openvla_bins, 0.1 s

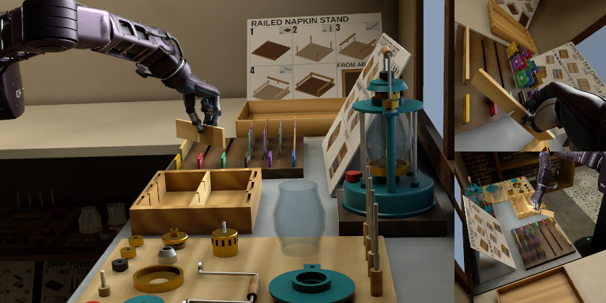R -47 -51 1559, 14 98 15, 84 -20 51, 2, tips 13 31 104, 20 45 105, 6 46 105, -8 35 48, -18 34 44. Base. Camera 1263, -6 -97 -24

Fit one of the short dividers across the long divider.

129 131 114 127 114 123 0 128 128 128 128 128 128 128 128 128 128 128 128 128 128 128 128 128 128
